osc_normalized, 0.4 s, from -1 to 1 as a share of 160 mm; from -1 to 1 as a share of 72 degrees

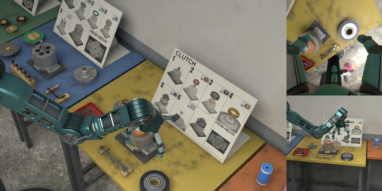R 587 -90 1010, 0 0 -100, -59 -81 0, 134, tips 0 -76 152, 65 38 152, -65 37 152. Camera 443 -976 2177, 10 69 -72, 99 -14 0

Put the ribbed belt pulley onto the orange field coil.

[0.048, -0.363, -0.334, 0.001, -0.002, 0.038, -0.82, 0.000, 0.000, 0.000, 0.000, 0.000, 0.000, 0.000, 0.000, 0.000]
